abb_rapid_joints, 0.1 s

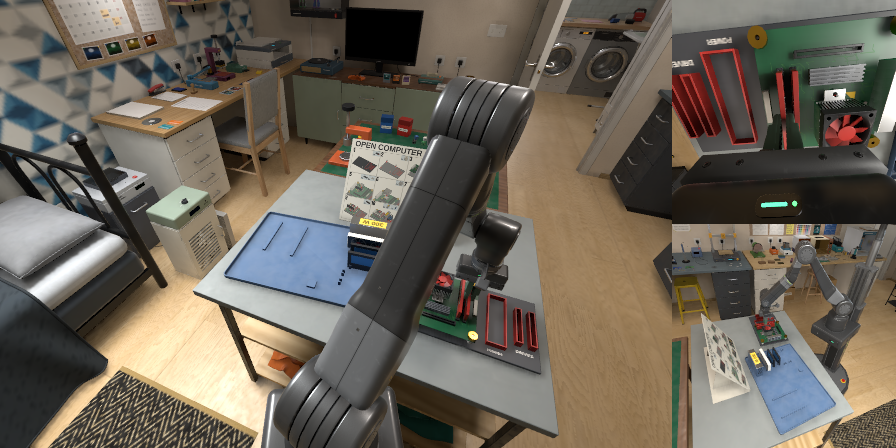R joints 41 50 87 0 42 -17, 401 -378 64, 0 0 -100, 41 91 0, 6. Torso joints 474. Base. Camera -83 -4 744, 76 -2 -65, -3 -100 0
MoveAbsJ [40.7,50.2,87.3,0.3,42.5,-16.6], vmax, fine, tool0;
g_MoveTo 5.8;
Set_torso [473.9];
Set_base [0.0,0.0,0.0];

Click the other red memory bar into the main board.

MoveAbsJ [40.9,50.3,87.2,0.1,42.6,-16.5], vmax, fine, tool0;
g_MoveTo 20.8;
Set_base [-0.1,-0.1,0.0];
